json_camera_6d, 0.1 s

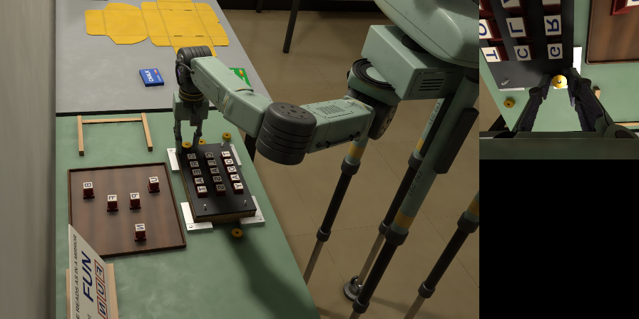R -139 -44 1314, -14 76 64, -97 3 -25, 32. Base. Camera 879, 14 -76 -63
{"arm": {"position": [-0.139, -0.044, 1.314], "rotation": [0.213, 0.650, -0.730, -0.967, 0.033, -0.253], "gripper": 0.032}, "base": [0.000, 0.000, 0.000]}

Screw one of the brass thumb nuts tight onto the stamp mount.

{"arm": {"position": [-0.139, -0.044, 1.314], "rotation": [0.147, 0.651, -0.745, -0.979, -0.011, -0.203], "gripper": 0.032}, "base": [0.000, 0.000, 0.000]}
